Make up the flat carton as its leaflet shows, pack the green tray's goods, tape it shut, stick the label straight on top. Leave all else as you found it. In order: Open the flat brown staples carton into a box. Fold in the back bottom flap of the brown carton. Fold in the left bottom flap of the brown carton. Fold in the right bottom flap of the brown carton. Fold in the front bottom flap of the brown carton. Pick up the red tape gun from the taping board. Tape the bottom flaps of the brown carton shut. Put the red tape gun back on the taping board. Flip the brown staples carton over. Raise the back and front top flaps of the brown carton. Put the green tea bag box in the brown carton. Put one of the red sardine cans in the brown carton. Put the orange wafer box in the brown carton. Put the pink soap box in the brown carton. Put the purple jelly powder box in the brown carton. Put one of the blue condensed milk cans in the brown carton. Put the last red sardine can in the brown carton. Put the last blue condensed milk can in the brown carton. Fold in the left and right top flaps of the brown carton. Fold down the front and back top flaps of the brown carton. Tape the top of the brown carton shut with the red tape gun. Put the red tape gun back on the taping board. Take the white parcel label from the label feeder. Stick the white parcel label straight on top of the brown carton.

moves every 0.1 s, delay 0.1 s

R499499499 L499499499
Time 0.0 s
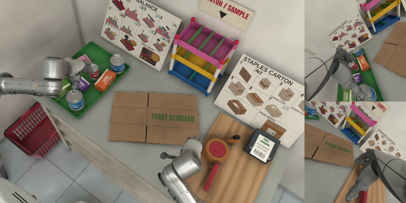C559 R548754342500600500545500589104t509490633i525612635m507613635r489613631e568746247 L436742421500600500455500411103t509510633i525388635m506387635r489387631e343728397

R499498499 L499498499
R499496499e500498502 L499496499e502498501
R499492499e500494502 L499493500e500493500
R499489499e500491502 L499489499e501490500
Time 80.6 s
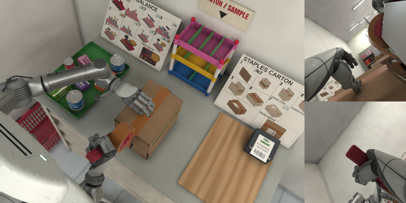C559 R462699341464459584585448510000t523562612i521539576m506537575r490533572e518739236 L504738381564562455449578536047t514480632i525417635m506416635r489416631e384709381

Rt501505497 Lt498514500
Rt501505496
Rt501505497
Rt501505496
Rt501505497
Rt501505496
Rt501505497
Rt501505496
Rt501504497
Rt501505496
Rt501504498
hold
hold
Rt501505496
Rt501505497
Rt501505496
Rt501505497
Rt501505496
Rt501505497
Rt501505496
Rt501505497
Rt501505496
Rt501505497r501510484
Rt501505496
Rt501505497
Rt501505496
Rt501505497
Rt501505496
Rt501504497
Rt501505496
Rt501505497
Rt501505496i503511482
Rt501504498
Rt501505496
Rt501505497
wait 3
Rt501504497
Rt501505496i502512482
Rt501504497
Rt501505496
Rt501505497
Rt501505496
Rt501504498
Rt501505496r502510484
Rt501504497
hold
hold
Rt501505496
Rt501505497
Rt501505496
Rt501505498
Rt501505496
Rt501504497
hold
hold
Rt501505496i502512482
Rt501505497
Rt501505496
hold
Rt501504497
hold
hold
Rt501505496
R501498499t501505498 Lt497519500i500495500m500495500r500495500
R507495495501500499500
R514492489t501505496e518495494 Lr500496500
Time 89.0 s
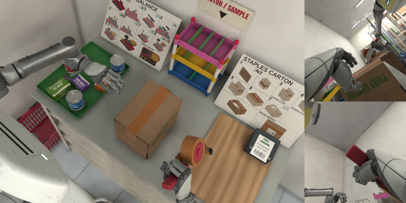C559 R521719323428496569531409527000t522562612i521539576m506537575r490533572e576695221 L471738407564566462443575534060t512487634i525412635m507411635r489411631e364700383

R535528506484484470500t501505496 L508550508503500506500e533512504
R535528506484484469500t501505497 L510551507504500506500e536511504
R536528506484485468500t501505496 L511546504504500506500
R538528506485486467500t501505497 L510539501503500506500
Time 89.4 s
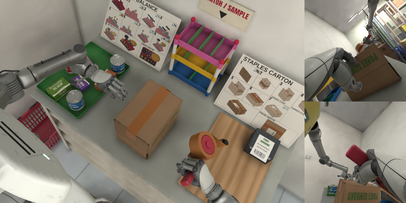C559 R538736325423549542478419554000t523562612i521539576m506537575r490533572e589674231 L475763412558573465437568538059t512487634i525412635m507411635r489411631e380706383

R540527506488486467500t501505496 L508527499
R541528507490486467500t501505497 L505517498502499502500
R542529507492486467500t501505496 L502508498
R542529507494485468500t501505497m501511492 L499503499501500501500
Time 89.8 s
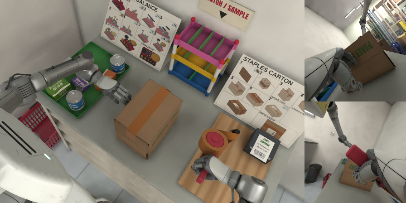C559 R557751326448584516436449558000t523562612i521539576m506537575r490533572e594664244 L478772411555576467434565539059t512487634i525412635m507411635r489411631e387708383

R542530507495484469500t501505496
R541531507496484470500t501505497
R536532506497485474500t501505496r502510483
R529534504498487479500t501505497
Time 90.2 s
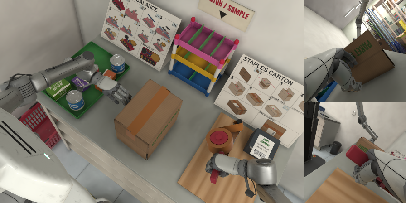C559 R575764327480598501413482545000t523562612i521539576m506537575r490533572e594662256 L478772412555577467434564539059t512487634i525412635m507411635r489411631e387708383

R519537502499491485500t501505496
R510538501500495491500t501505497e490523522
R502534499501498495500t501505496
R498527500t501505497
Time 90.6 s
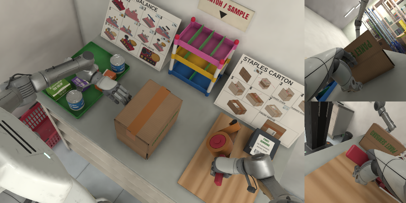C559 R584781328498600495407499536000t523562612i521539576m506537575r490533572e592668267 L478772411555577467434564539059t512487634i525412635m507411635r489411631e387708383

R496517499t501505496
R497508499t501505497
R498502500t501505496
Rt501505497r501510483
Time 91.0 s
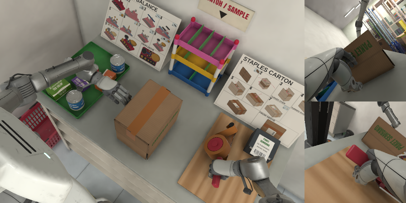C559 R584788328499600496406500535000t523562612i521539576m506537575r490533572e589675270 L478772411555577467434564539059t512487634i525412635m507411635r489411631e387708383

Rt501505496
Rt501505498
Rt500502498i501509495m500504496r499505494
Rt500499501i501507502m500504498
Rt495481515i501507528m500504511r500502500
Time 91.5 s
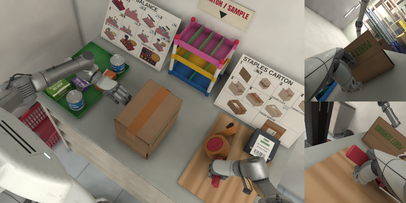C559 R584788328499600496407500535000t523563611i521541578m506537576r489534574e589675270 L478772412555577467434564539059t512487634i525412635m507411635r489411631e387708383

Rt490453525i503530553m500526545r499510530
Rt489440519i505560553m501556556r498542553
R499498499501500500500t491449506i503561527m501564542r498572548
R498498499t495470496i501541500m501541513r499565523
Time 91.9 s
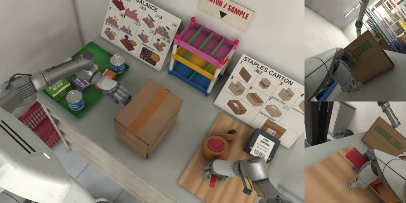C559 R584788328499600496407500536055t512510637i526588638m506576631r488559622e589675270 L478772411555577467434564539059t512487634i525412635m507411635r489411631e387708383

Rt498485496i499516495m500523501r501539502
Rm500512499
Rt500499500i500504498m500499499r501502499
R499492499t501504501i500500499m500490500r500495499
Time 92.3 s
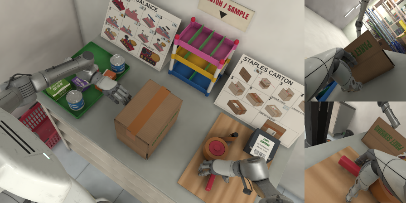C559 R584788328499600497407500536104t509489633i525609636m506610636r488613632e589675270 L478772411555577467434564539059t512487634i525412635m507411635r489411631e387708383

R499483499t501508501i500496500m500488500r500491500
R499469499t502510501i500494499m500490500r500490500
R499455499t502510500m500490500r500490500
R499447499t502511500i500497498m500495500r500489500
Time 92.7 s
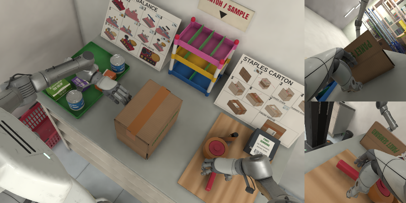C559 R584778328499600497407500536084t510499634i525601637m506596635r488602631e591669268 L478772412555577467434564539059t512487634i525412635m507411635r489411631e387708383

R499447499t502511500i500496499m500495500r500489500
R499457499t501505500i500493500r500495500
R499470500t501504500i500490500r500496500
R499484500t501504500i500495500
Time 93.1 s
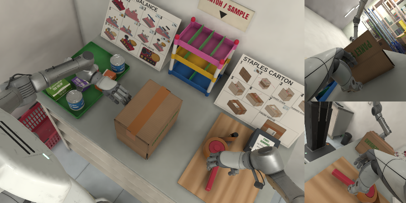C559 R584759328499600497406500535067t512509634i525595636m506590635r488591631e595653262 L478772411555577467434564539059t512487634i525412635m507411635r489411631e387708383

Ri500496500
Rt500505500m500498500
Rt500500501i501500500m500499500
Rt500499500i500499500
Rt500499500i500499500
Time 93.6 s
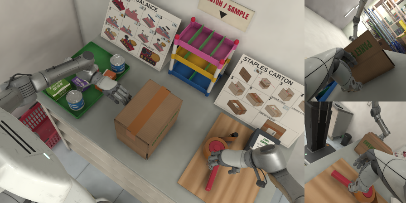C559 R584756328499600497407500535059t512514634i525590636m506588635r489589631e595650261 L478772411555577467434564539059t512487634i525412635m507411635r489411631e387708383

hold
R498498499
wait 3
R499499500
R497498505502501500500
R494496516506502501500e499503505
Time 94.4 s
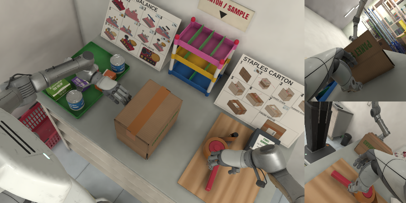C559 R583756329499600498407500536059t512513634i525589636m506588635r489589631e595650261 L478772411555577467434564539059t512487634i525412635m507411635r489411631e387708383

R491492528510504503500e499506507
R489488540514507504500e498509504
R488484550518510504500e498512502
R489479558521513504500e498514503
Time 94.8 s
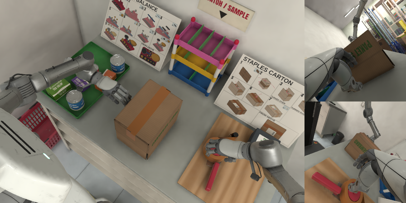C559 R580752343495599514410490542059t512513634i525589636m506588635r488589631e595652262 L478772412555577467434564539059t512487634i525412635m507411635r489411631e387708383

R493475562522516504500e498517504
R500471563522520504500e497520502
R507470559520523505500e496523500
R514472551516526505500e496523500
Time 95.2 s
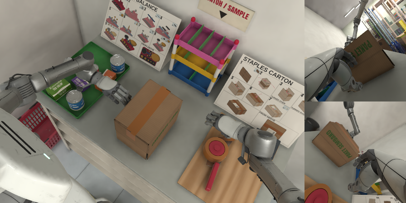C559 R580742371497590544424470557059t512513634i525589636m506588635r488589631e594658263 L478772412555577467434564539059t512487634i525412635m507411635r489411631e387708383

R518478541511527506500e495526498
R519487529506526507500e494528497
R517497517500524508500e493529496
R511508503493520508500e493528494
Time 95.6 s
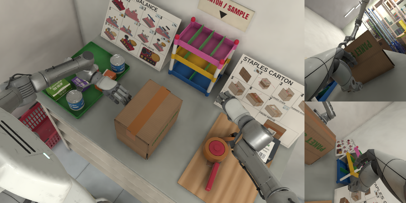C559 R589734388507584553453456576059t512513634i525589636m506588635r488589631e593666262 L478772412555577467434564539059t512487634i525412635m507411635r489411631e387708383

R505517490489514506500e493527492
R497525478486505504500e492528490
R489527470484497503500e492525488
R478523465485490504500e493521489
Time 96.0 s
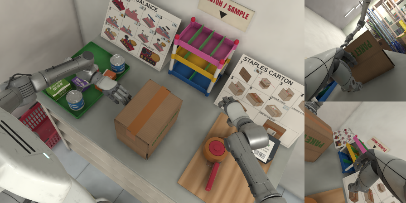C559 R590743382506593537469467589059t512513634i525589636m506588635r488589631e590677258 L478772412555577467434564539059t512487634i525412635m507411635r489411631e387708383

R471516464489484505500e493518489
R465508465493480506500e493516489
R463500468497478507500e494514491
R464494471500478508500e495512493
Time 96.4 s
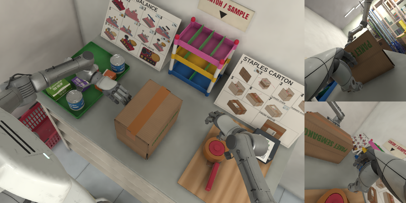C559 R577749367491597524450475583059t512513634i525589636m506588635r488589631e587685252 L478772411555577467434564539059t512487634i525412635m507411635r489411631e387708383

R467490475503480509500e495511494
R472487479504483508500e495510495
R478487482504486507500
R484489487504489505500
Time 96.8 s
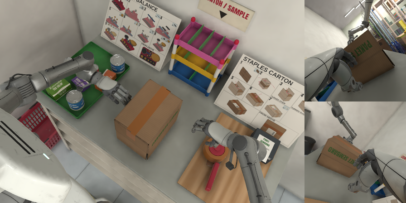C559 R562744357473593525432463563059t512513634i525589636m506588635r488589631e584690246 L478772411555577467434564539059t512487634i525412635m507411635r489411631e387708383

R489492492503493504500
R495496496501497502500
R498499499
R499499500500500500500
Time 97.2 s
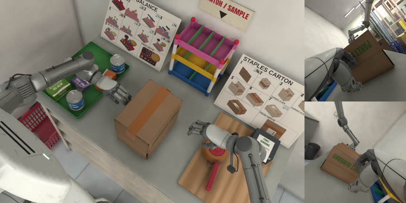C559 R559742355468591526429459557059t512513634i525589636m506588635r488589631e584691245 L478772411555577467434564539059t512487634i525412635m507411635r489411631e387708383

hold
hold
R498502500 L500499498
R495507502501500502500 L501499498500499500500
R491515505503500504500 L502499497
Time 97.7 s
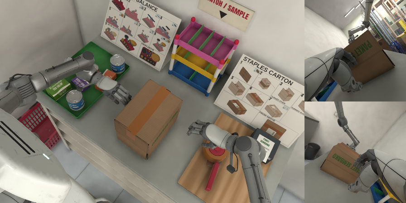C559 R558744356467591526429458557059t512513634i525589636m506588635r488589631e583692246 L478772411555577467434564539059t512487634i525412635m507411635r489411631e387708383

R487523508504500505500 L501498497
R484527509504499505500 L501498497
R483528510505499506500
R483529510505500506500
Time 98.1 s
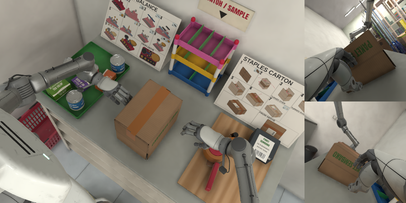C559 R553753359461587530432450554059t512513634i525589636m506588635r488589631e578700249 L479772410555577467434564539059t512487634i525412635m507411635r489411631e386709382

R483529510505500506500
R483528510505500506500e479521519
R484528510505500506500
R486524508504500504500
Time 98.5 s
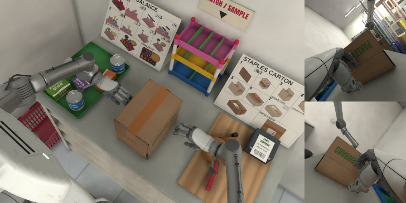C559 R546765365453580537437440550059t512513634i525589636m506588635r488589631e569711255 L479772410555577467434564539059t512487634i525412635m507411635r489411631e386709382

R490516506502500503500
R494508503501500501500
hold
R499500499
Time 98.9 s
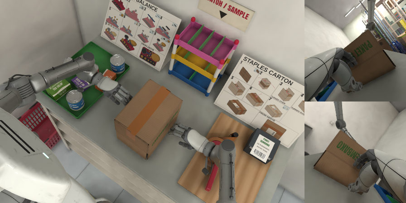C559 R542772368449577540440436547059t512513634i525589636m506588635r488589631e563716261 L479772411555577467434564539059t512487634i525412635m507411635r489411631e387708382

R500499498500500500500
hold
R500499499
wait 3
R500499499
L500499499
hold
hold
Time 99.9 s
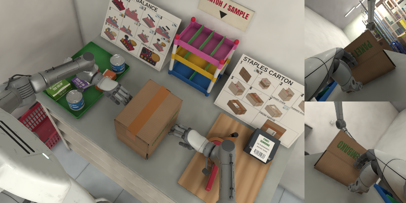C559 R542772367449577540440436547059t512513634i525589636m506588635r488589631e563716261 L479772411555577467434564539059t512487634i525412635m507411635r489411631e387708382

L500498498
R498499500 L501498498
R496499502 L503499497
R492499504 L506499495
R490499505 L507499494
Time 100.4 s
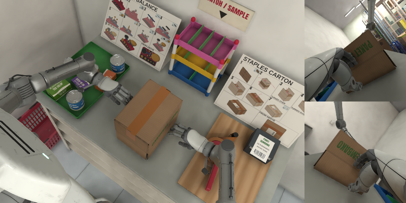C559 R542772368449577540440436547059t512513634i525589636m506588635r488589631e563716262 L480772410555577467434564539059t512487634i525412635m507411635r489411631e387709382

R489498505 L508499493
R489498505 L507498494
R492494503497500503500 L504494496496500501500
R492490502494500506500m500504501 L502490497492500503500e504493507
